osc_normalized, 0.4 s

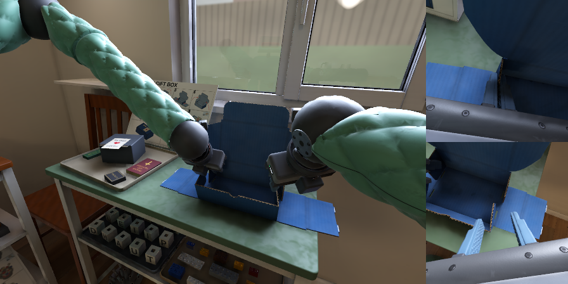R 712 -347 876, 57 25 -78, 60 -77 18, 48. L 790 -114 802, 69 10 -72, 14 -99 0, 2. Base. Camera 306 -401 1121, 80 48 -37, 52 -85 2

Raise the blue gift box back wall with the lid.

[-0.025, 0.049, -0.074, 0.222, -0.157, -0.373, 0.13, 0.000, 0.000, 0.000, 0.000, 0.000, 0.000, 1.00, 0.000, 0.000, 0.000]
